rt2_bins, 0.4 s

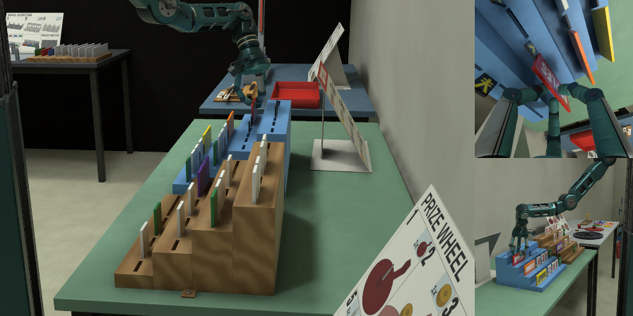R 566 189 165, 12 15 -98, -19 97 13, 19, tips 0 -19 153, 15 8 151, -16 9 153. Base. Camera 143 -1437 519, 21 93 -30, 97 -22 -1

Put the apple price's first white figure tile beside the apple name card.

0 111 81 149 127 128 128 197 128 126 128 130 129 128 127 129 128 128 128 128
